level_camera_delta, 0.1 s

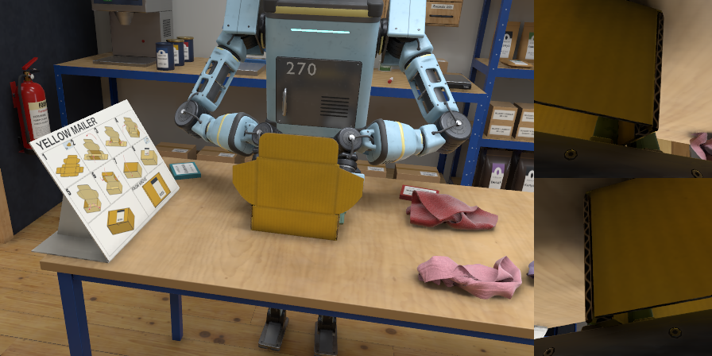R -7 545 1097, -11 80 -59, 98 -1 -20, 9. L 199 538 1057, -12 80 -59, 98 1 -19, 9. Base. Camera 571, 1 38 93, 100 -3 0

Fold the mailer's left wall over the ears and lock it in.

R499507501498498500493 L501505498500499500499 B500500500
